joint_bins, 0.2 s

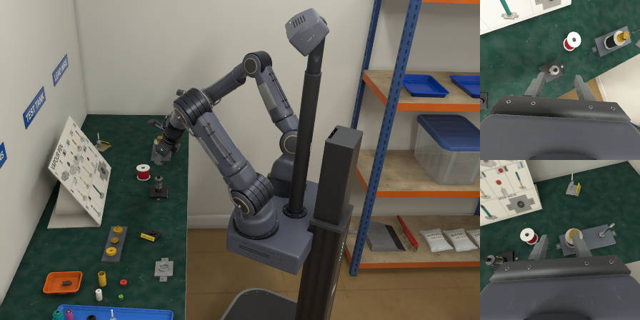R joints -7 39 -23 90 72 20 82, 665 -228 194, 70 28 -66, 36 -93 -1, 50. L joints -14 37 14 102 -57 31 -109, 536 13 196, 46 -19 -87, 3 -97 23, 60. Torso joints 541. Base. Camera -421 1386 1159, 35 -79 -50, -90 -44 5

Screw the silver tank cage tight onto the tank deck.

done
